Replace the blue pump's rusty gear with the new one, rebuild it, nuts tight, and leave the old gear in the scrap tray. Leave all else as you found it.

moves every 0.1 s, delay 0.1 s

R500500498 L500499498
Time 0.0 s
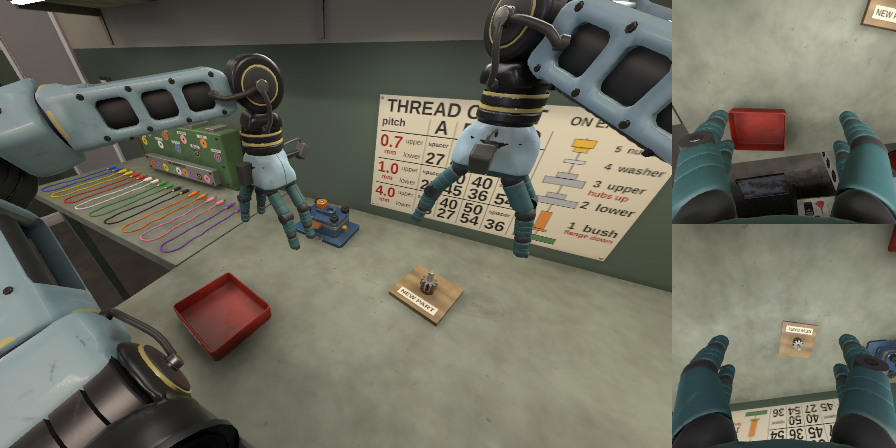C534 R547548322500600500421500562112t519434631i519566631m481566631r481434631e559523252 L474563344500600500579500438112t519566631i519434631m481434631r481566631e411522302 E538534

Lt500502499i500498499m500498499r500502499
Lt500510495i500490495m500490495r500510495
Lt500520489i500480489m500480489r500520489
Lt500524484i500476484m500476484r500524484
Lt500518487i500480486m500480486r500520486
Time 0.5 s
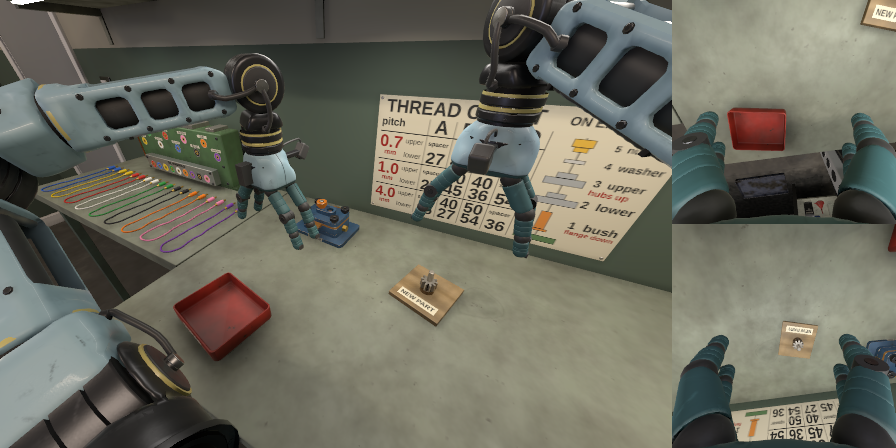C534 R547548322500600500421501562112t519434631i519566631m481566631r481434631e559523252 L474563343500600500579500438112t519585621i519417622m481417622r481583622e411522302 E538534

hold
hold
Lt500501499
Lt500499500i500501500m500501500r500499500
Lt500487508i500514508m500514508r500487508
L500497499i500513508m500513508r500487508
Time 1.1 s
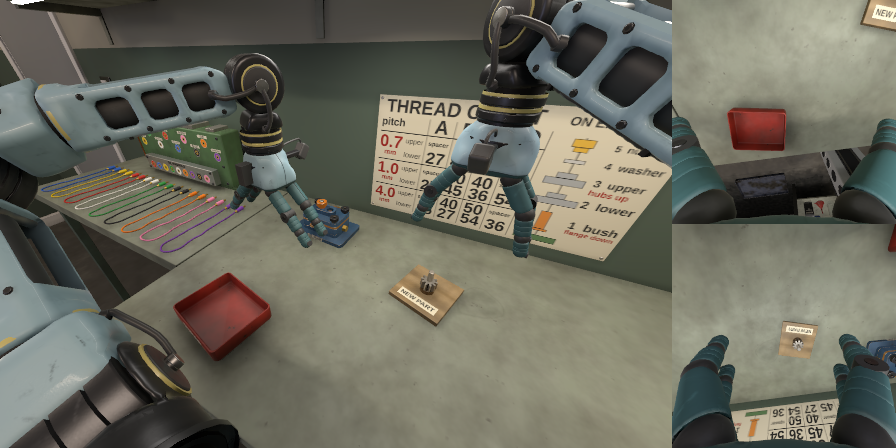C534 R547548322500600500421501562112t519434631i519566631m481566631r481434631e559523252 L474563343500600500579500438112t519593614i519407614m481407614r481593614e411522302 E538534

Lt500487508i500513508m500513508r500488508
Lt500488508i500512508m500512508r500488508
Lt500488508i500512508m500512508r500488508
Lt500488507i500512508m500512508r500486508
Lt500488504i500513505m500513505r500486505
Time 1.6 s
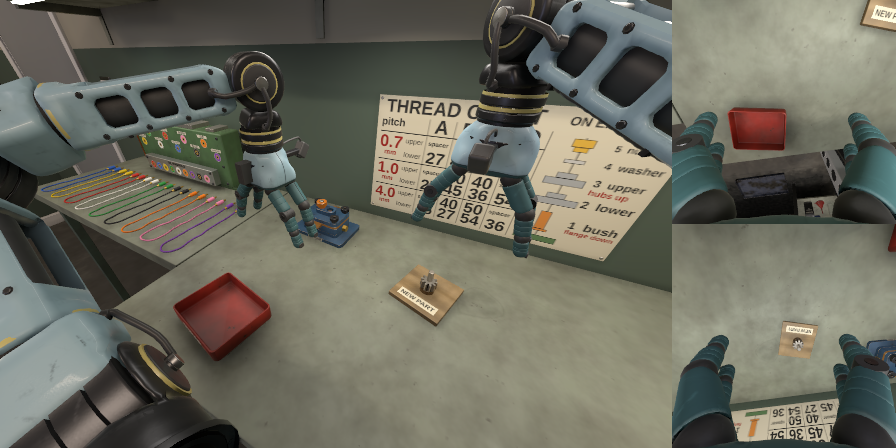C534 R547548322500600500421501562112t519434631i519566631m481566631r481434631e559523252 L474562344500600500579500438112t519570629i519428628m481428628r481572628e411521302 E538534

Lt500488502i500513503m500513503r500487503
Lt500487500i500512501m500512501r500490501
Lt500488500i500513500m500513500r500487500
L501498498t500488500i500512500m500512500r500487500
L501498497t500488500i500512500m500512500r500488500
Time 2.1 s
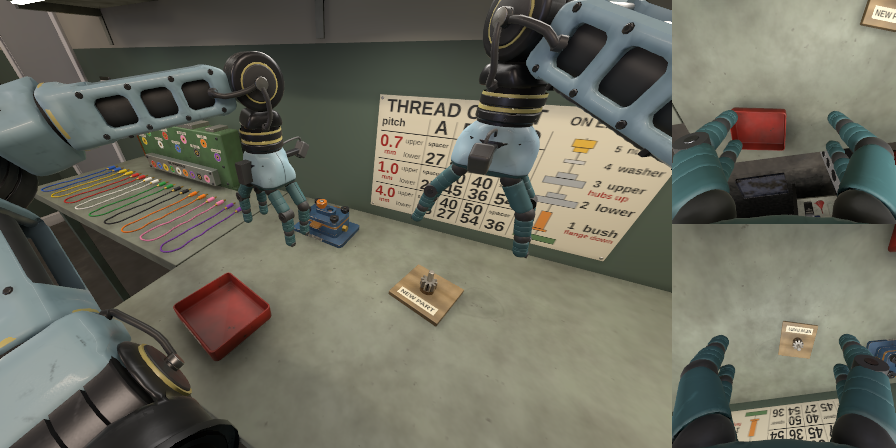C534 R547548322500600500421501562112t519434631i519566631m481566631r481434631e559523252 L474562344500600500579500438090t519552631i519446631m481446631r481555631e411521302 E538534

Lt500488500i500512500m500512500r500487500
L500499497t500488500i500512500m500512500r500487500
Lt500488500i500512500m500512500r500488500
Lt500488500i500512500m500512500r500488500
Lt500488500i500512500m500512500r500488500
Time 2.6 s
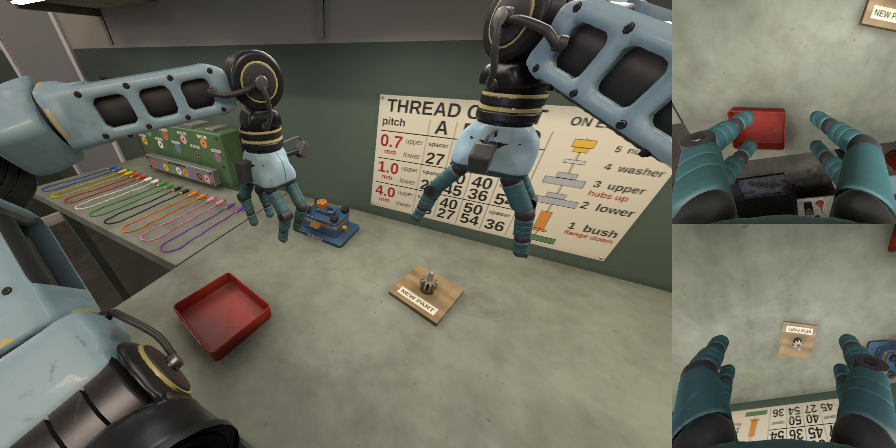C534 R547548322500600500421501562112t519434631i519566631m481566631r481434631e559523252 L474562343500600500579500438050t519531631i519464631m481464631r481535631e411521302 E538534

Lt500495500i500512500m500512500r500488500
Lt500495500i500507500m500507500r500495500
Lt500497500i500505500m500505500r500495500
Re509494499 L500500498t500495499i500506499m500506499r500494499e499496502
R501501497e515490498 Lt500486495i500521493m500521493r500478493e498493502
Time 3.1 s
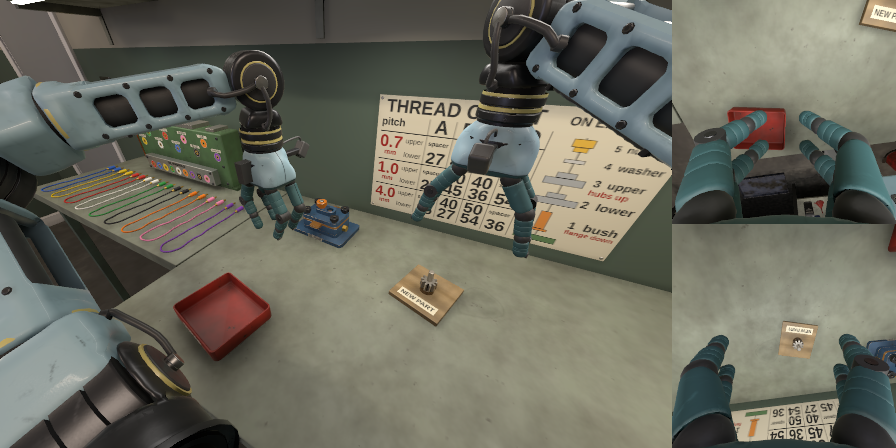C534 R547548322500600500421501562112t519434631i519566631m481566631r481434631e559523252 L474562343500600500579500438031t519523631i519475631m481475631r481525631e411521302 E538534

Re519485498 Lt500494499i500509498m500509498r500492498e497490503
Re519484498 Lt500504501i500497501m500497501r500503501e496489504
R500500498e518482499 Le496487505
Re517481499 Le496485505
Re516481500 Le496484505
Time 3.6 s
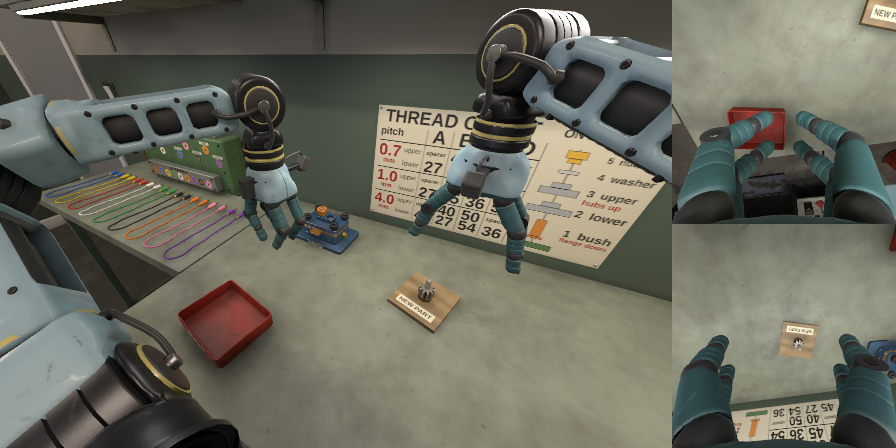C534 R547557321501600500421501562112t519434631i519566631m481566631r481434631e567524251 L474570343500600500579500438026t519521631i519479631m481479631r481520630e409525303 E538534

Re514482500 Le497485504
Re511484500 Le497486504
R500499498e508486500 Le498488503
Re506490501 L500498499e499490503
R500498498
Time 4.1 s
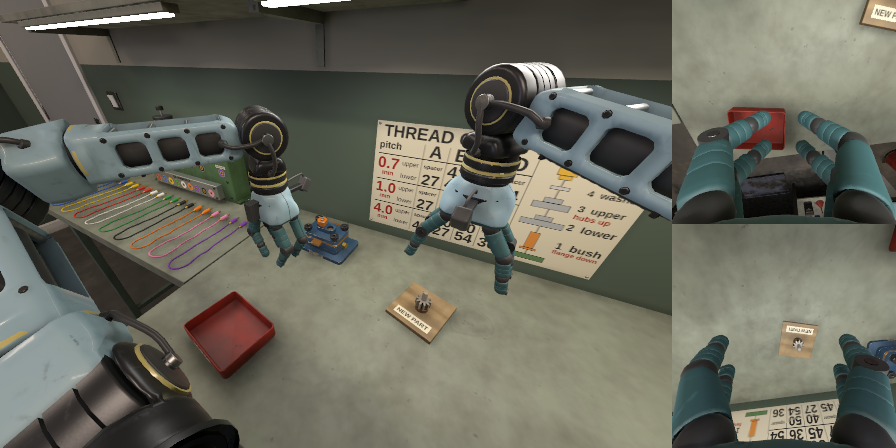C534 R547566321500600500421501562112t519434631i519566631m481566631r481434631e572527251 L474580343500600500579500438027t519522631i519478631m481478631r481521631e408529304 E538534

hold
hold
R500499498
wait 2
L500499498 B501502498
B504511490
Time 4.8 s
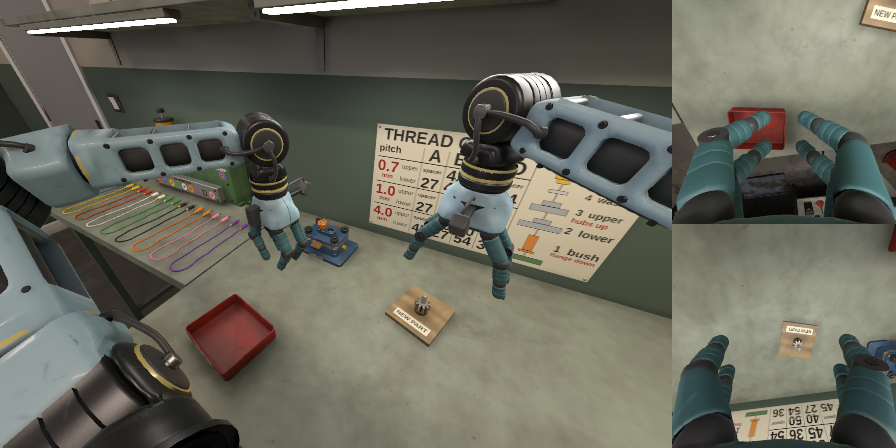C534 R547567321500600500421500562112t519434631i519566631m481566631r481434631e572527251 L474581343500600500579500438027t519522631i519478631m481478631r481521631e408529305 E538534

B509523477
B515536464
B519544456
B520548453
B519545456
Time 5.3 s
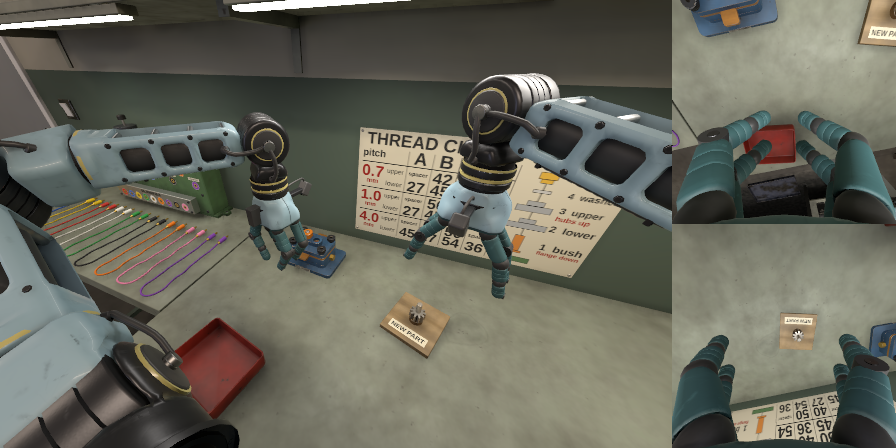C534 R547567322500600499421501562112t519434631i519566631m481566631r481434631e572528251 L474581343500600500579500438027t519522631i519478631m481478631r481521631e408529305 E538534

B516538463
B511527473
B505513486
hold
hold
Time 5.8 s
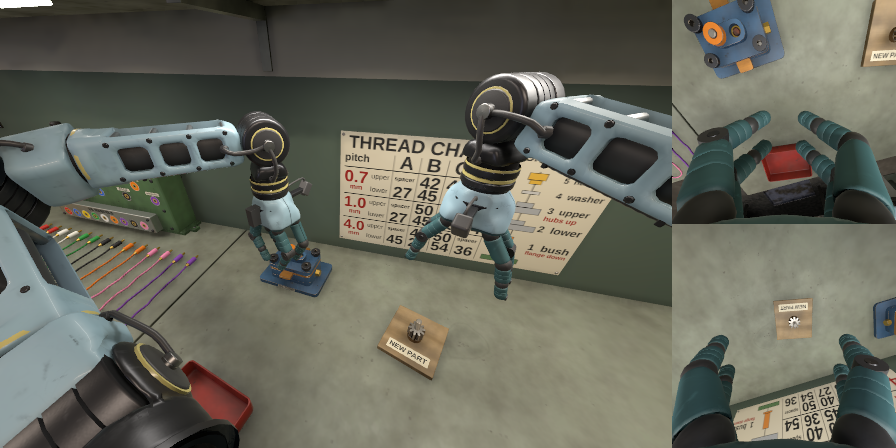C534 R547567321500600500421501562112t519434631i519566631m481566631r481434631e574527249 L474581342500600500579500438027t519522631i519478631m481478631r481521631e408529303 E538534

hold
hold
hold
hold
hold
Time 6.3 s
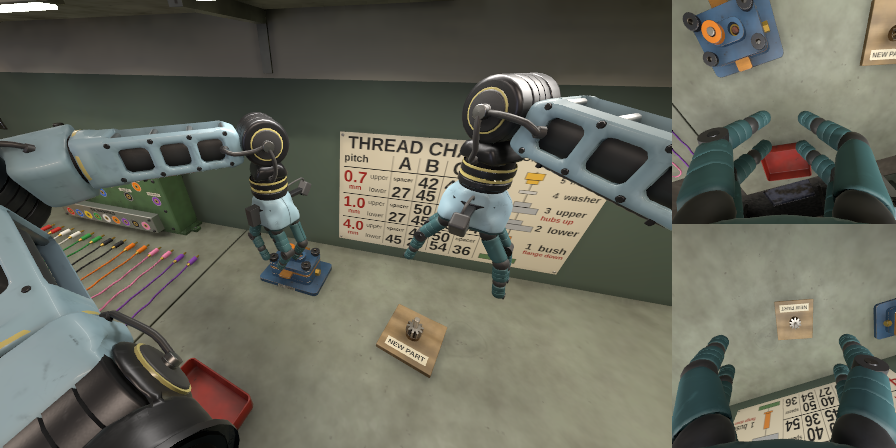C534 R547567321500600499421501562112t519434631i519566631m481566631r481434631e572527250 L474581343500600500579500438027t519522631i519478631m481478631r481521631e408529304 E538534

hold
R508499488500503500500
R515500478500506500500
R526500464500511500500
R535500452500514500500
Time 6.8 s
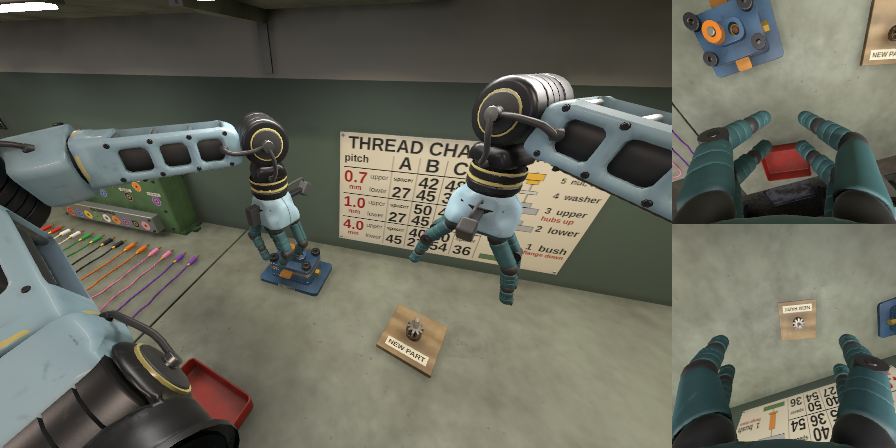C534 R550567317501600500424501566112t519434631i519566631m481566631r481434631e579526246 L474581343500600500579500438027t519522631i519478631m481478631r481521631e408529304 E538534

R543499441500517500500e553483448
R548499434500519500500e550482438 L500499498
R550499430499520501500e539472427
R551500428499521501500e524466420
R551500428498521501500e512464416
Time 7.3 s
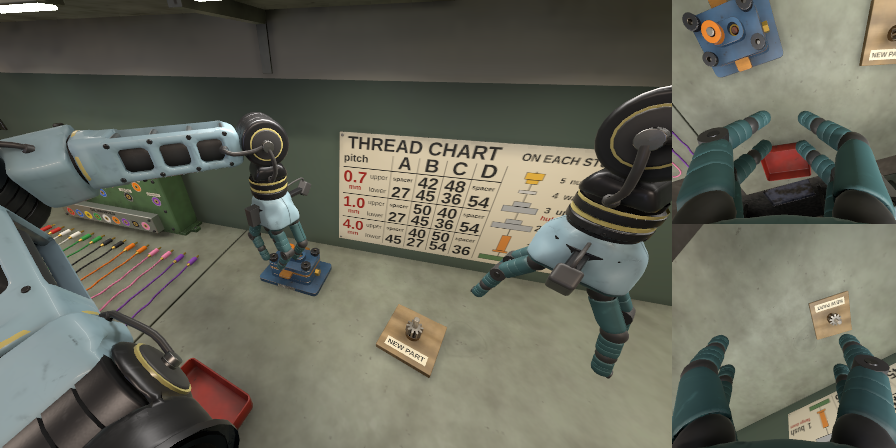C534 R568567293501600501443500582112t519434631i519566631m481566631r481434631e597517222 L474581343500600500579500438027t519522631i519478631m481478631r481521631e407529305 E538534

R551499428499521501500e504470417
R552499428499521501500e500480419
R551499429499521501500e498489422
R548500433499520500500e496498430
R543500439499518500500e496503439
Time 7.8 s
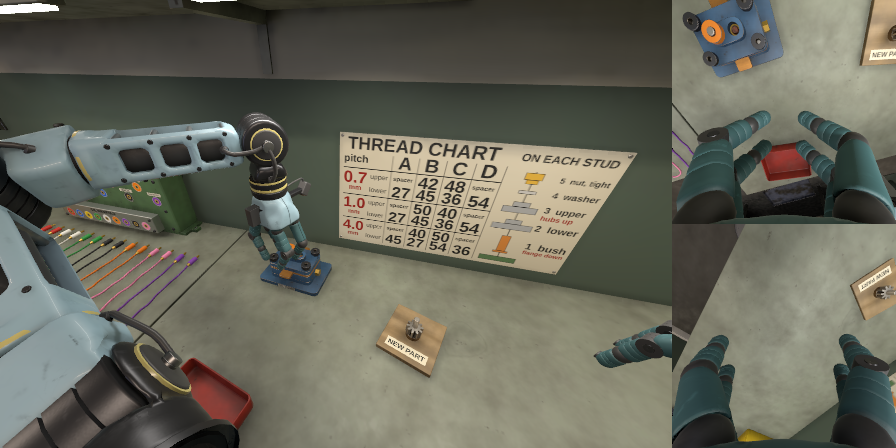C534 R588567266500600501468499595112t519434631i519566631m481566631r481434631e598510189 L474581344500600500579500438027t519522631i519478631m481478631r481521631e407529305 E538534

R535500450499514500500e496507452
R528499461498511500500
R518499475
R510499487
hold
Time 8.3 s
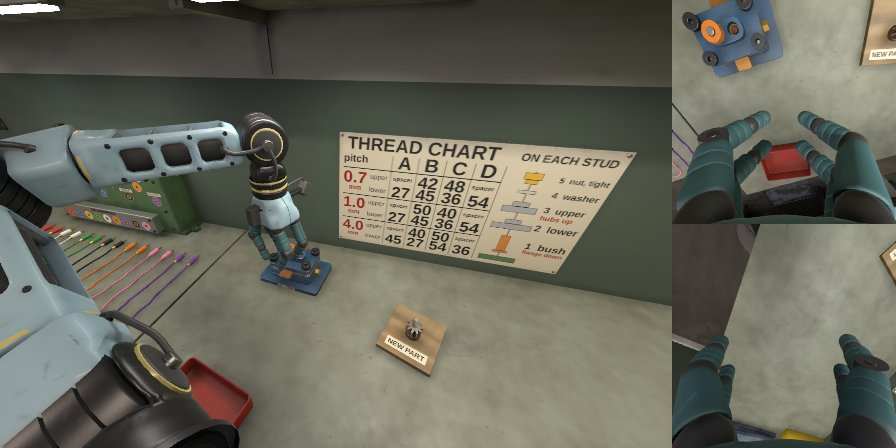C534 R598567252499600500482500598112t519434631i519566631m481566631r481434631e598512175 L474581344500600500579500438027t519522631i519478631m481478631r481521631e407529305 E538534

hold
hold
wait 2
E504508
E514530
E527557
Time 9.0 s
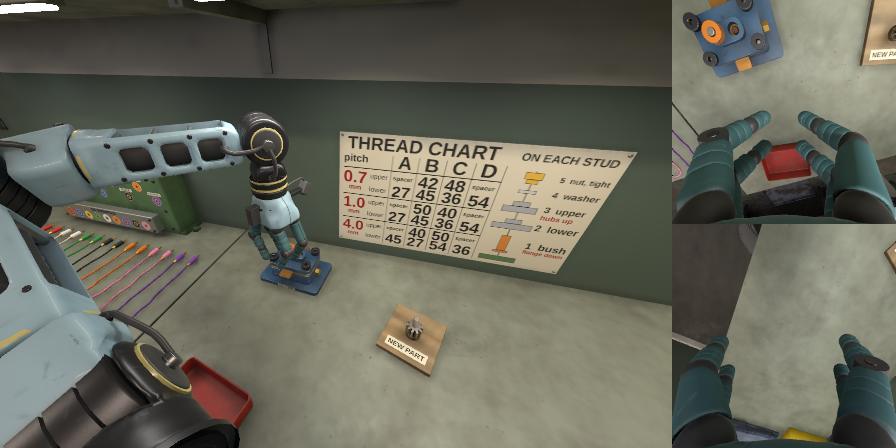C535 R599567251500600499483501598112t519434631i519566631m481566631r481434631e597512175 L475580344500600500578500438027t519522631i519478631m481478631r481521631e408529306 E538534

E535573
E532567
hold
hold
hold
